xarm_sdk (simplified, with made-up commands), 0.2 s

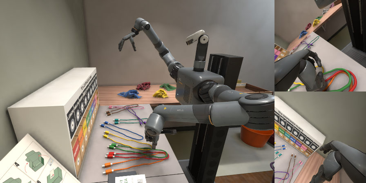R 463 -347 503, 0 -1 -100, 100 0 0, 96, tips 17 -13 122, 29 106 123, 6 107 125, -18 107 121. L 368 226 38, 0 -1 -100, 8 100 -1, 6, tips 18 -31 107, 25 -62 108, 6 -44 75, -13 -40 67. Base. Camera 537 851 567, -12 -94 -33, -99 13 1
right.set_servo_cartesian([462.9, -346.8, 503.3, 179.8, 0.5, 89.9])
right.set_gripper_position(850)
right.move_thumb(16.9, -12.7, 121.9)
right.move_index(29.1, 106.0, 123.5)
right.move_middle(5.6, 107.0, 124.6)
right.move_ring(-18.0, 106.8, 121.1)
left.set_servo_cartesian([368.2, 226.0, 37.6, -179.5, 0.0, 175.2])
left.set_gripper_position(52)
left.move_thumb(17.6, -30.6, 107.2)
left.move_index(25.3, -61.9, 108.4)
left.move_middle(5.6, -44.0, 74.8)
left.move_ring(-13.1, -40.4, 66.7)
base.move(0.0, 0.0, 0.0)

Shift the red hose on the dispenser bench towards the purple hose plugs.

right.set_servo_cartesian([463.0, -346.7, 503.2, 179.9, 0.5, 90.0])
right.move_thumb(16.8, -12.7, 121.9)
right.move_index(29.1, 105.9, 123.5)
left.set_servo_cartesian([368.4, 223.9, 36.9, -179.5, 0.0, 175.2])
left.set_gripper_position(54)
left.move_thumb(17.5, -30.5, 107.2)
left.move_index(25.3, -62.1, 108.5)
left.move_middle(5.6, -44.4, 74.6)
left.move_ring(-13.1, -40.8, 66.5)
